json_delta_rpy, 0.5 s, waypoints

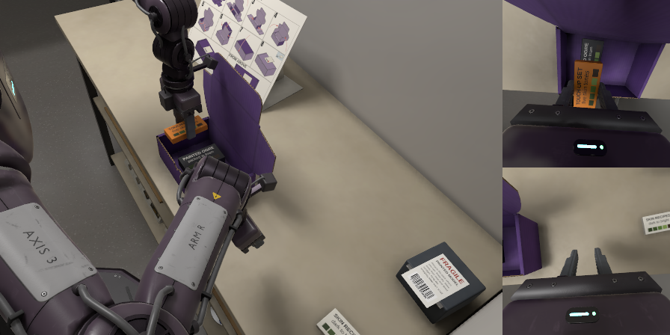R 439 -265 964, 43 2 -90, 5 -100 0, 32. L 436 62 977, 2 -7 -100, 9 -99 7, 44. Base. Camera 198 -618 1665, 35 55 -76, 87 -48 6

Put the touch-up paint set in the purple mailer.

{"right": {"position": {"x": -0.4, "y": -1.3, "z": -0.4}}, "left": {"position": {"x": 24.3, "y": -91.3, "z": -37.3}, "rotation": {"roll": 4.2, "pitch": 1.3, "yaw": -1.5}, "grip": 0.31}, "base": {"forward": -0.1, "left": 0.0, "turn_left": 0.0}}
